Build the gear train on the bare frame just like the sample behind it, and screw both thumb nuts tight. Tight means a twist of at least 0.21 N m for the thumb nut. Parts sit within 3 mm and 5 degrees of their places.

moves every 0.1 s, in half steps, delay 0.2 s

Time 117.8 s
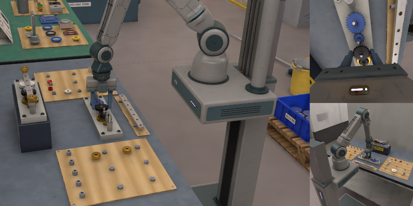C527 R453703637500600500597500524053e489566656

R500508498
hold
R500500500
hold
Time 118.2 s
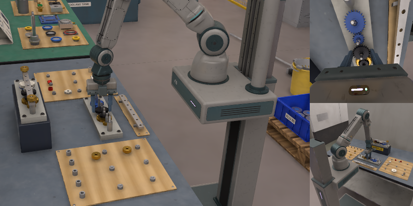C527 R453705637500600500597500524053e487568655

hold
R500500500500500500514
R500500500500500500511
hold
hold
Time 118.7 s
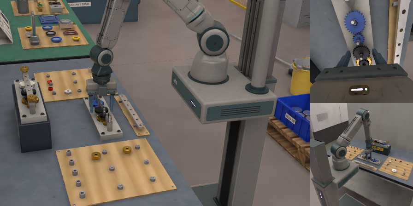C527 R453705637500600500597500524067e487568655

R502484500
R502452500
R497428514500506500500
R490426539500518500500
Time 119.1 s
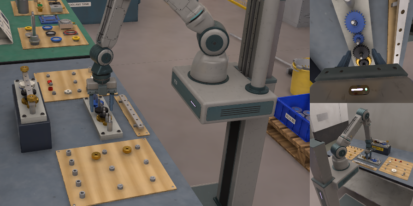C527 R454703637500600500597500524064e487567655

R482448570500534500500
R476474597500552500500
R473494613500564500500
R472500619500568500500
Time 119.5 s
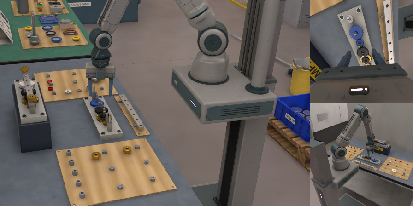C527 R451691649499600500600501502064e497559664

R470500618500568500500
R473500617500568500500
R473500617500568500500e491516535
R472500619500566500500
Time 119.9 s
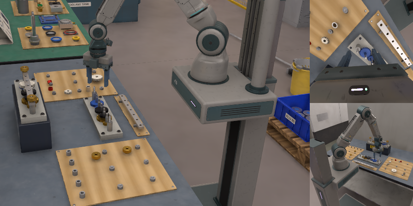C527 R446690670500600500592500462064e496560671

R470500618502566500500
R471500616502568500500
R473500617500568500500
R473500617500568502500
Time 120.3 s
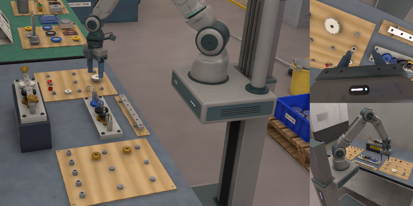C527 R440690693500600500565500424064e494563679

R472500619500566502500
R471500616502566500500
R473500617502566500500
R473502617502568500500
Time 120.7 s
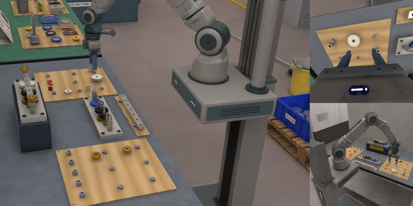C527 R435690716500600500524500403064e491570687

R473508613500564502500
R476522601500556502500
R483536574500538500500
R490548539502518500500
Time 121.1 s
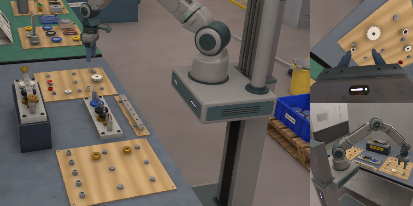C527 R429691739500600500478500402064e486580695

R496542509
R500524500
R500506498500500500500
hold
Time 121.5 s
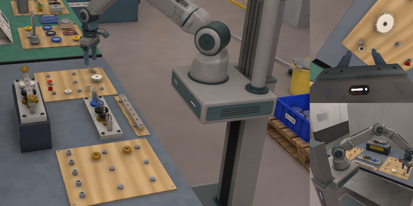C527 R427700747500600501466500406064e483591701

hold
R500506500500498500468
R500516500500496500500
R498522500500494500500
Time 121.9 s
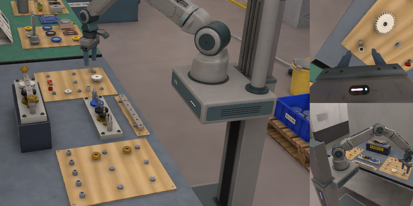C527 R427700747500600500466500406064e482591700

R498522500500494500500
R498522500
R500528500500496500500
R500530500
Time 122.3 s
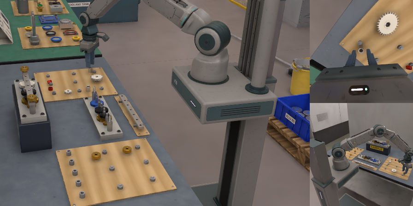C527 R427704747500600500470500405032e482593701

R502532500
R500520500
R500508500
hold
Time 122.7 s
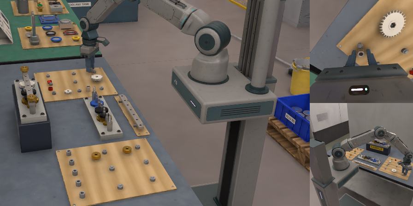C527 R427710747500600500471500404032e481597702

hold
hold
R500500500500500500468
hold
hold
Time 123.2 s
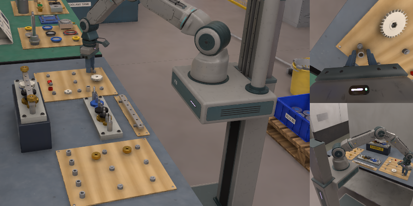C527 R427710747500600500471500404019e480598703

hold
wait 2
R500482500
R500452500
R500422500
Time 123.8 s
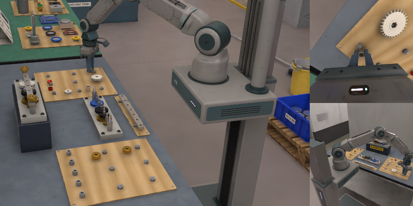C527 R427710747500600500471500404019e480598703

R500408498
R506414479500492500500
R515436444500476500500
R524462409500460500500
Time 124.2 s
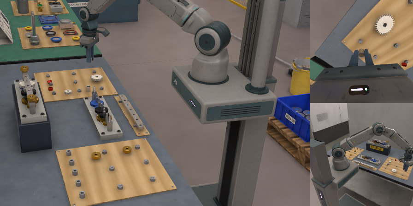C527 R427695746500600500471500404019e483589701

R528484391500448500500
R529496385500442498500
R529500384500442498500
R529500384500442498500
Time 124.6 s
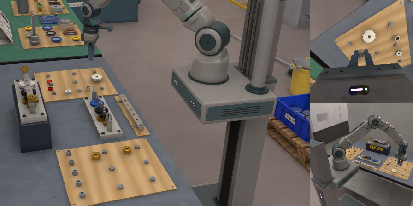C527 R432689729499600501500501400019e489575693

R532500382498442500500
R532500382498442500500
R531498384500442500500
R529500384500442498500
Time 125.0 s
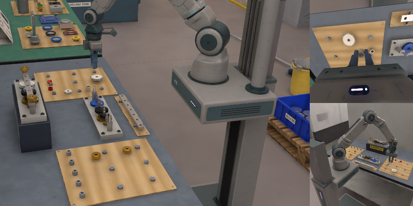C527 R438689705499600501539501408019e493566684

R529500384500442498500
R529500384498444498500
R531498384500444500500
R532500382500442500500
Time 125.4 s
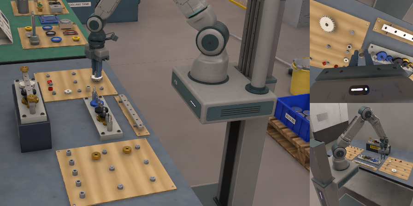C527 R444689682500600501572501431019e496561675

R530500382500442500500
R529500384498442500500
R531500384498442500500
R531500384500442500500
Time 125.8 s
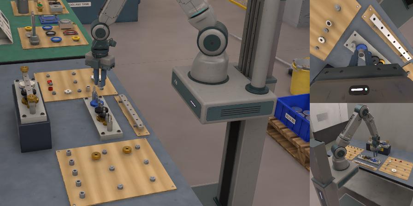C527 R450689658499600501594501465019e498557666

R530500382500442500500
R531500384500442498500
R531500384500444498500
R526508401500452500500
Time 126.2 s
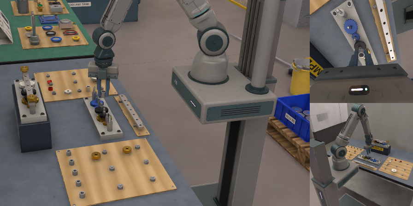C527 R456689635499600501600501505019e499556657

R518522430498468500500
R509526465498484500500
R502516488
hold
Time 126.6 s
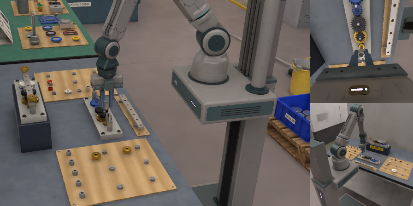C527 R461691618500600501594500534019e498558648

hold
hold
R502506500
R502514500500500498500
R502522502
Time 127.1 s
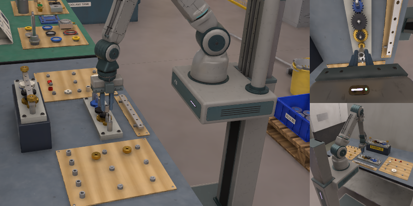C527 R461693617500600500594500534019e496559646

R500524502
R500524500
R500522500
R500520500
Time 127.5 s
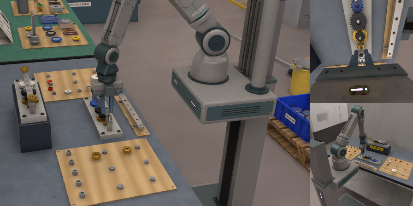C527 R461696617501600500594499534019e494562645

R500520502
R500518500
R498518500
R500516500
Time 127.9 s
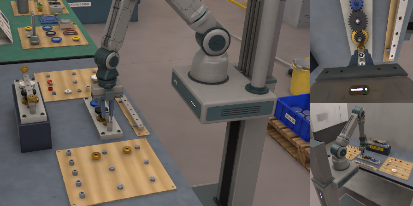C527 R461701617501600500594499534019e492564644

R502516500
hold
R500504500
hold
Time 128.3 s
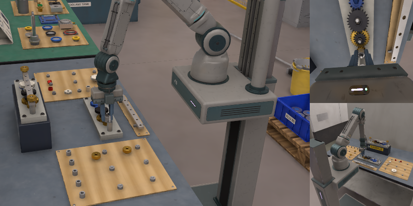C527 R461704617501600500594499534019e490567642

hold
R498502500
R496502499
hold
hold
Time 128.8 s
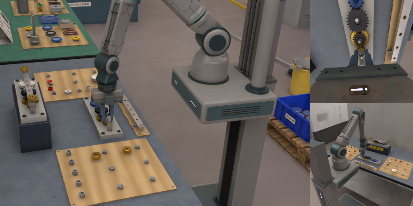C527 R461704617501600500594499534019e489567642

hold
R500502500500500500514
hold
hold
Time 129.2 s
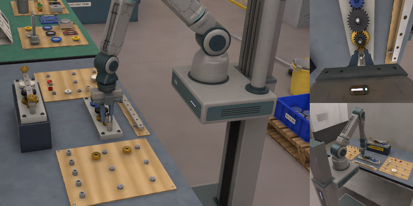C527 R461704617501600500594499534019e489567642

hold
R500482500
R500454500
R490432510
R474432529
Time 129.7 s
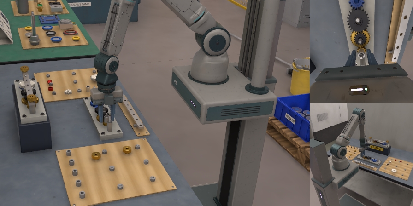C527 R461704617501600500594499534033e490567643

R451450551
R435476571
R425494581
R422500586
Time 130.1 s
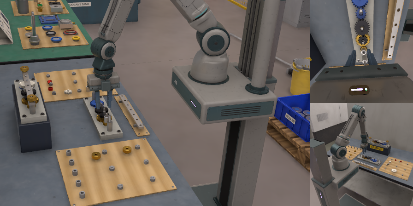C527 R456691622500600500594499534033e495560651

R422500586
R422500586
R422502584e475528542
R422502584502500502500e476532540
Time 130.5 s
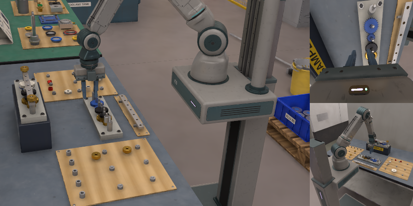C527 R441690639501600500594499535033e490564663

R422500584e477534542
R423500587
R422500586
R422500584
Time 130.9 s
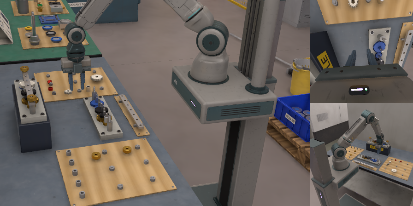C527 R423690658500600501594499535033e484573675

R422500584
R422500584
R422502584
R422502582
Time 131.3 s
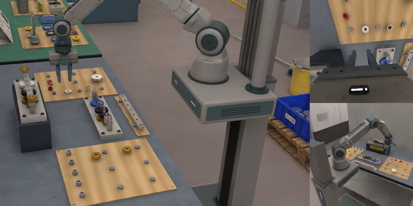C527 R410690673500600500594500535033e480581681

R435518571
R456542548
R476560526
R490560510
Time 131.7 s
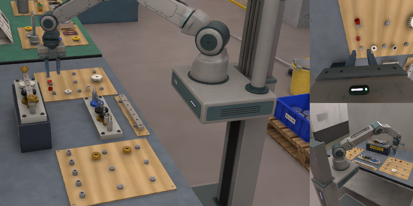C527 R395691689500600500594500535033e474595687

R498542502
R500520498
R500504498
hold
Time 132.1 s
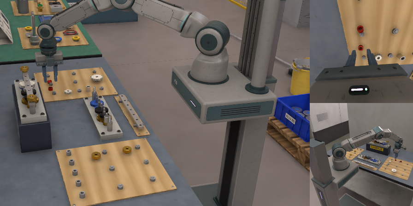C527 R392703692500600500594500535033e470606688

hold
R498520500
R496540499
R498550500
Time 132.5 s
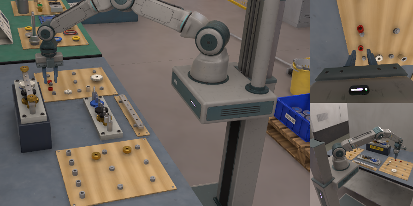C527 R392703692500600501594500535033e471606688

R498536502
R500520500
hold
hold
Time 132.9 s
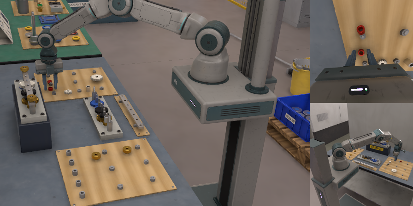C527 R391711692500600500594500535033e469612687

hold
R500498502500500500467
hold
hold
hold
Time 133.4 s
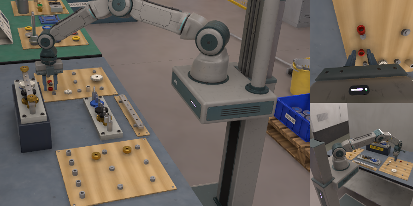C527 R391711692500600501594500535019e469612687

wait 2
R500494500
R500468500
R502436500
R502410498
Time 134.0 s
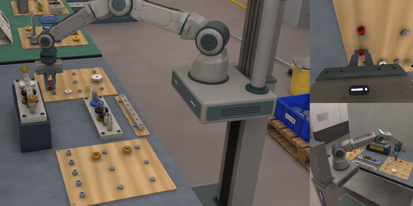C527 R391711692500600500594500535019e469612687

R507406493
R530424473
R560448453
R584474435
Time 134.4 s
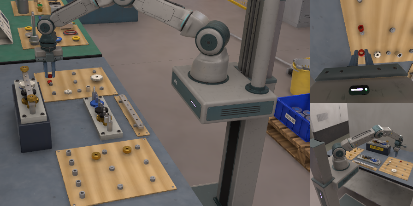C527 R392694692500600501594500535019e472602687

R594490429
R597500426
R597500426
R597498426
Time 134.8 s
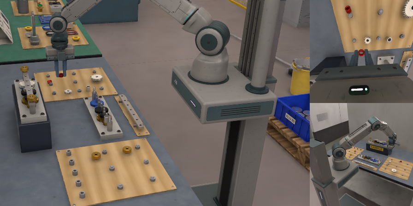C527 R408689679499600501594500535019e480583684

R597500426
R597500424
R597500426
R597498426
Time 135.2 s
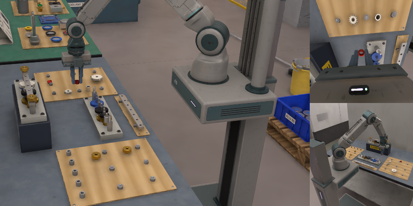C527 R428690664499600501594500534019e487570677

R592502429
R570514445
R544526466
R519522485
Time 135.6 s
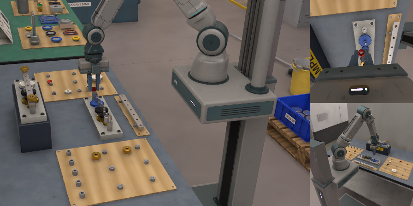C527 R446690649499600501594500535019e494561668

hold
R500502500
hold
hold
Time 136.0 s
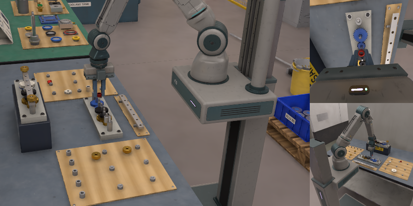C527 R450693646500600501594500535019e494561664

hold
R502506500
R502514500
R502522500
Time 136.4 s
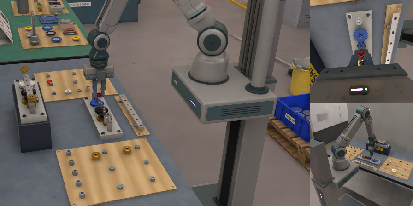C527 R450693646500600501594500535019e494561664

R500524500
R498524500500500502500
R500524500
R500522500
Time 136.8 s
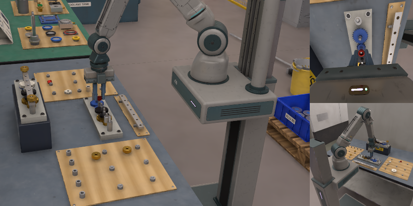C527 R450698646500600501594500535019e491563664

R500518500
R500518500
R500518500
R500516500
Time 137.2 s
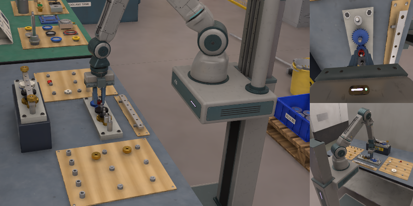C527 R450702646499600501594500535019e489566663

R500514500
R500510500
R500504500
hold
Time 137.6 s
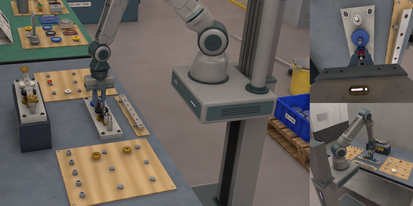C527 R450705646499600501594500534019e487568662

hold
R500502500500500500515
R500502500500500500513
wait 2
R500482500
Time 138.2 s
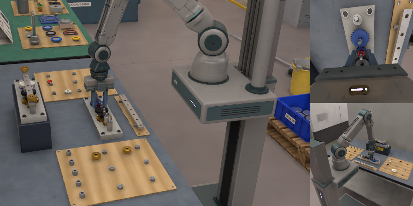C527 R450706646499600501594500534033e486568662

R500452500
R496430511
R489426535
R475444564
